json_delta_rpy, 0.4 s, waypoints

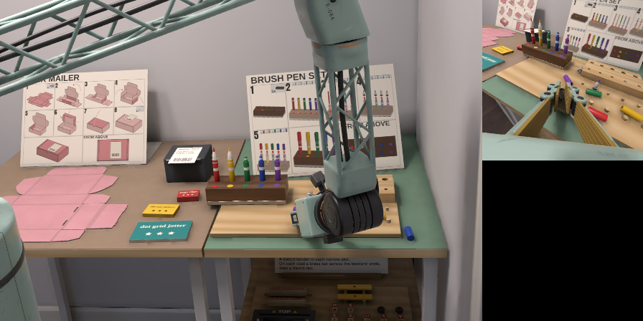R 579 -533 819, 82 34 -47, 38 -93 0, 13. Base. Camera -761 -641 1519, 91 16 -38, 14 -99 -9

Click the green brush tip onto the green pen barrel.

{"arm": {"position": {"x": 0.0, "y": -0.1, "z": 5.1}, "rotation": {"roll": -0.4, "pitch": 0.4, "yaw": 0.0}, "grip": 0.00}, "base": {"forward": -0.1, "left": 0.0, "turn_left": 0.0}}
